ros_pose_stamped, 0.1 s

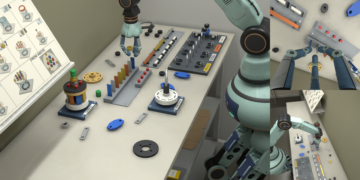R 429 -288 114, -1 1 -100, 51 86 0, 20, tips 0 -18 147, 16 9 147, -15 9 147. Base. Camera 636 1422 977, -10 -84 -52, -99 14 -4
pose: {position: {x: 0.4295, y: -0.2876, z: 0.1139}, orientation: {x: -0.262, y: -0.965, z: -0.003, w: 0.005}}
gripper: {position: 0.0201}
thumb: {thumb_x: 0.0000, thumb_y: -0.0182, thumb_z: 0.1467}
index: {index_x: 0.0158, index_y: 0.0089, index_z: 0.1470}
middle: {middle_x: -0.0153, middle_y: 0.0090, middle_z: 0.1466}
base: {forward: 0.0000, left: 0.0000, turn_left: 0.000}

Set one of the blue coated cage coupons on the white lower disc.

pose: {position: {x: 0.4331, y: -0.3036, z: 0.1089}, orientation: {x: -0.261, y: -0.965, z: 0.001, w: 0.002}}
gripper: {position: 0.0199}
thumb: {thumb_x: 0.0000, thumb_y: -0.0174, thumb_z: 0.1469}
index: {index_x: 0.0158, index_y: 0.0088, index_z: 0.1470}
middle: {middle_x: -0.0152, middle_y: 0.0090, middle_z: 0.1467}
base: {forward: 0.0000, left: -0.0002, turn_left: 0.000}
